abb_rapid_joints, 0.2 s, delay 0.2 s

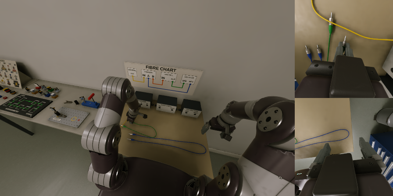R joints 19 7 13 116 0 44 -19, 363 -290 1053, 0 0 -100, 0 -100 0, 94. L joints 1 22 29 108 -34 22 113, 403 241 915, 4 21 -98, 99 -13 1, 11. Torso joints 729. Base. Camera 21 19 1608, 69 17 -71, 24 -97 0
T_ROB_R: MoveAbsJ [18.5,6.8,13.0,116.0,0.1,44.3,-18.6], vmax, fine, tool0;
T_ROB_R: g_MoveTo 94.0;
T_ROB_L: MoveAbsJ [0.8,21.9,28.7,108.2,-33.9,22.2,113.3], vmax, fine, tool0;
T_ROB_L: g_MoveTo 10.7;
Set_torso [729.1];
Set_base [0.0,0.0,0.0];

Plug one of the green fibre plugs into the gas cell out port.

T_ROB_R: MoveAbsJ [18.6,6.9,13.0,116.0,0.2,44.3,-18.7], vmax, fine, tool0;
T_ROB_L: MoveAbsJ [-11.2,21.5,21.6,107.1,-24.8,28.3,96.0], vmax, fine, tool0;
T_ROB_L: g_MoveTo 0.0;
Set_base [0.1,0.0,0.0];
